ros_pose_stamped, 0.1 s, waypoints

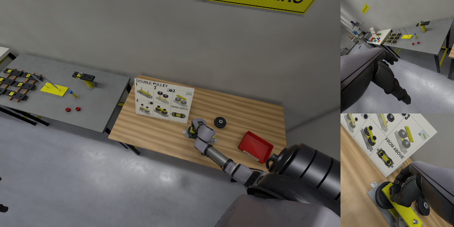R 331 -392 969, -2 1 -100, 80 -60 -2, 30, tips 15 24 124, 22 67 125, 5 70 124, -12 42 56, -28 39 51. L 591 425 1311, 0 0 -100, -100 0 0, 96, tips 15 12 123, 26 -105 124, 5 -106 125, -16 -106 122, -40 -102 103. Base. Camera 205 -42 1882, 32 -30 -90, -69 -73 0
right_pose: {position: {x: 0.3314, y: -0.3917, z: 0.9687}, orientation: {x: -0.893, y: -0.449, z: 0.006, w: 0.007}}
right_gripper: {position: 0.0298}
right_thumb: {thumb_x: 0.0145, thumb_y: 0.0237, thumb_z: 0.1235}
right_index: {index_x: 0.0223, index_y: 0.0670, index_z: 0.1246}
right_middle: {middle_x: 0.0050, middle_y: 0.0700, middle_z: 0.1245}
right_ring: {ring_x: -0.0117, ring_y: 0.0420, ring_z: 0.0558}
right_little: {little_x: -0.0276, little_y: 0.0394, little_z: 0.0510}
left_pose: {position: {x: 0.5907, y: 0.4254, z: 1.3114}, orientation: {x: 0.707, y: -0.707, z: -0.001, w: 0.001}}
left_gripper: {position: 0.0960}
left_thumb: {thumb_x: 0.0150, thumb_y: 0.0120, thumb_z: 0.1231}
left_index: {index_x: 0.0259, index_y: -0.1054, index_z: 0.1244}
left_middle: {middle_x: 0.0050, middle_y: -0.1062, middle_z: 0.1253}
left_ring: {ring_x: -0.0161, ring_y: -0.1063, ring_z: 0.1217}
left_little: {little_x: -0.0397, little_y: -0.1020, little_z: 0.1032}
base: {forward: 0.0000, left: 0.0000, turn_left: 0.000}

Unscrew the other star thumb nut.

right_pose: {position: {x: 0.3362, y: -0.3946, z: 0.9692}, orientation: {x: -0.780, y: -0.625, z: 0.000, w: -0.001}}
right_gripper: {position: 0.0154}
right_thumb: {thumb_x: 0.0192, thumb_y: 0.0646, thumb_z: 0.1061}
right_index: {index_x: 0.0213, index_y: 0.0517, index_z: 0.1198}
right_middle: {middle_x: 0.0050, middle_y: 0.0540, middle_z: 0.1185}
right_ring: {ring_x: -0.0116, ring_y: 0.0421, ring_z: 0.0557}
right_little: {little_x: -0.0273, little_y: 0.0394, little_z: 0.0509}
left_pose: {position: {x: 0.5923, y: 0.4250, z: 1.3118}, orientation: {x: 0.707, y: -0.707, z: 0.000, w: 0.000}}
base: {forward: -0.0001, left: 0.0002, turn_left: 0.000}
